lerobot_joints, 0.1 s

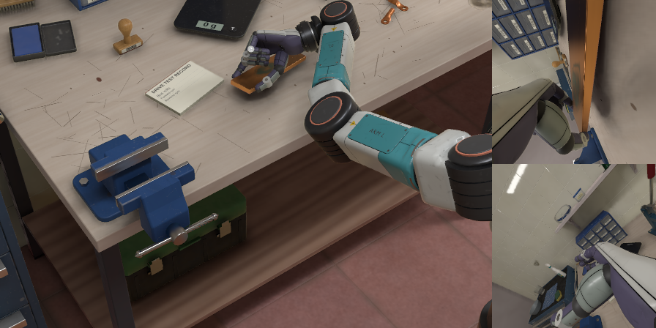R joints 111 23 -65 121 -136 77 -17, 465 130 1357, 35 93 -9, 92 -36 -13, 93, tips 15 -10 122, 21 103 119, 4 105 123, -13 105 119, -28 101 98. L joints 67 1 -66 55 -17 -110 22, 653 148 913, -20 89 -40, -97 -24 -3, 24, tips 15 -15 122, 16 -74 123, 7 -33 70, -8 -29 64, -17 -31 56. Torso joints 364. Camera -372 936 2014, 55 -42 -72, -62 -79 -1
{"right_j1.pos": 110.6, "right_j2.pos": 23.0, "right_j3.pos": -64.7, "right_j4.pos": 121.0, "right_j5.pos": -136.3, "right_j6.pos": 77.4, "right_j7.pos": -17.4, "right_grip.pos": 100, "right_thumb_x.pos": 14.8, "right_thumb_y.pos": -9.7, "right_thumb_z.pos": 122.0, "right_index_x.pos": 21.3, "right_index_y.pos": 103.4, "right_index_z.pos": 119.1, "right_middle_x.pos": 3.9, "right_middle_y.pos": 105.1, "right_middle_z.pos": 122.9, "right_ring_x.pos": -12.6, "right_ring_y.pos": 105.4, "right_ring_z.pos": 119.5, "right_little_x.pos": -28.4, "right_little_y.pos": 101.5, "right_little_z.pos": 98.4, "left_j1.pos": 67.2, "left_j2.pos": 1.0, "left_j3.pos": -66.1, "left_j4.pos": 54.6, "left_j5.pos": -16.9, "left_j6.pos": -110.4, "left_j7.pos": 21.7, "left_grip.pos": 25, "left_thumb_x.pos": 14.6, "left_thumb_y.pos": -14.9, "left_thumb_z.pos": 122.1, "left_index_x.pos": 16.3, "left_index_y.pos": -74.5, "left_index_z.pos": 123.0, "left_middle_x.pos": 6.8, "left_middle_y.pos": -32.5, "left_middle_z.pos": 69.6, "left_ring_x.pos": -8.0, "left_ring_y.pos": -28.9, "left_ring_z.pos": 63.9, "left_little_x.pos": -17.1, "left_little_y.pos": -31.1, "left_little_z.pos": 56.2, "t1.pos": 363.9}

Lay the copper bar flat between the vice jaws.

{"right_j1.pos": 110.7, "right_j2.pos": 23.1, "right_j3.pos": -64.7, "right_j4.pos": 121.1, "right_j5.pos": -136.2, "right_j6.pos": 77.5, "right_j7.pos": -17.4, "right_grip.pos": 100, "right_thumb_x.pos": 14.8, "right_thumb_y.pos": -9.7, "right_thumb_z.pos": 122.0, "right_index_x.pos": 21.3, "right_index_y.pos": 103.4, "right_index_z.pos": 119.1, "right_middle_x.pos": 3.9, "right_middle_y.pos": 105.1, "right_middle_z.pos": 122.9, "right_ring_x.pos": -12.6, "right_ring_y.pos": 105.3, "right_ring_z.pos": 119.5, "right_little_x.pos": -28.4, "right_little_y.pos": 101.5, "right_little_z.pos": 98.4, "left_j1.pos": 62.2, "left_j2.pos": 3.8, "left_j3.pos": -58.2, "left_j4.pos": 62.7, "left_j5.pos": -29.3, "left_j6.pos": -115.1, "left_j7.pos": 12.8, "left_grip.pos": 9, "left_thumb_x.pos": 14.6, "left_thumb_y.pos": -40.9, "left_thumb_z.pos": 115.1, "left_index_x.pos": 18.6, "left_index_y.pos": -47.4, "left_index_z.pos": 116.7, "left_middle_x.pos": 6.8, "left_middle_y.pos": -32.7, "left_middle_z.pos": 69.5, "left_ring_x.pos": -8.2, "left_ring_y.pos": -29.2, "left_ring_z.pos": 62.4, "left_little_x.pos": -16.6, "left_little_y.pos": -31.2, "left_little_z.pos": 57.1, "t1.pos": 364.0}
